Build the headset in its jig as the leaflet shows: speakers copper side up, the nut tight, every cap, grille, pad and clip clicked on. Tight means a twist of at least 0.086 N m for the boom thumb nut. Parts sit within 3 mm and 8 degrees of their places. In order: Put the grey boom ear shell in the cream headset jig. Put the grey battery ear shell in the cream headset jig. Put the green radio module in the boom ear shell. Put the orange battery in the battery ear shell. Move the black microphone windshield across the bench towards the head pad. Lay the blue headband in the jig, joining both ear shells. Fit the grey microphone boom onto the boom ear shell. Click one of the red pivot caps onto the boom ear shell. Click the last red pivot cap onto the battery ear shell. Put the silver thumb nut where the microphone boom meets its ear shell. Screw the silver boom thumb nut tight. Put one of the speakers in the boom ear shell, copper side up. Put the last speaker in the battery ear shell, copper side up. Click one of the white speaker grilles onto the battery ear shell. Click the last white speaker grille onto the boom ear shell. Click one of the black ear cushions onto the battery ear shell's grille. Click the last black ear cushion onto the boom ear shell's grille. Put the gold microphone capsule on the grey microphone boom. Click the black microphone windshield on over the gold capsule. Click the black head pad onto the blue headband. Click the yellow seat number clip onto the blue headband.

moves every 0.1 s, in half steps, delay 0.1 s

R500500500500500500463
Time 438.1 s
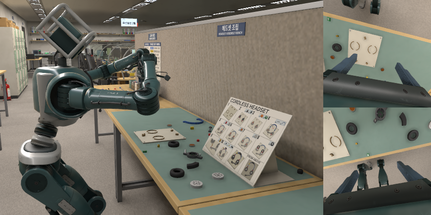C512 R485571582500600500533500406110e487549514 L472567679500600501468499595110e411540710

R516512501500504500500e497496493 L485504505500494500500e482494509
R540532502500512500500e495488483 L461510515498486500500e453486522
R567552501500528500500e492478478 L434516524498468500500e423484532
R587566502500546500500e495482485 L419522529500448500500e408494533
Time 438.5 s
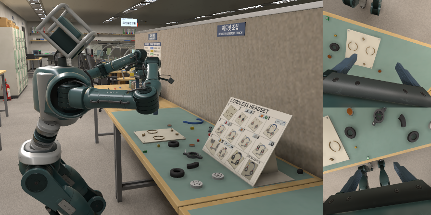C512 R491576583500600500527500404087e486548512 L467568681500600500460500592110e406539713

R602576501500556500500e500504500 L410524532500436500500e403510530
R602578501500556498500 L410524532498434500500
R602580501500558498500 L410524534498432502500
R602580501500558498500 L408524533500432502500
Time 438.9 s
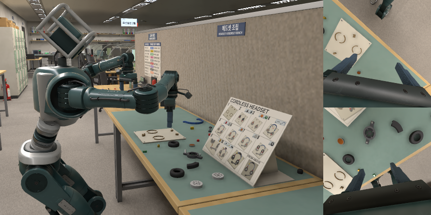C512 R512592583500600500487499401073e486548512 L448573687501600500423501564110e386540719

R601580503500558498500 L408524533500432502500
R601582503500558498500 L409524531500432502500
R583572502500548498500 L410524532500434502500
R557558501500530498500 L410524534500434502500
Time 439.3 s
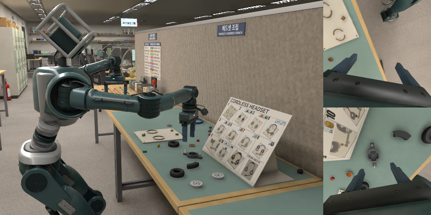C512 R533609584499600500448499415073e488555522 L428579694500600500402500518110e363545719

R530542502500516498500 L408524533500432500500
R510530502 L408522533500432500500
R502518502 L410522532500434502500
R500510502 L410524532500434502500
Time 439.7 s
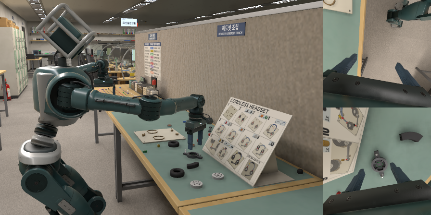C512 R539617584500600500439500421073e488558528 L408584701501600500405501468110e339549711

R500504502 L421522530500446500500
L441516521500466500500e438490450
L463508513500484502500e463486469
L485502505e486490487
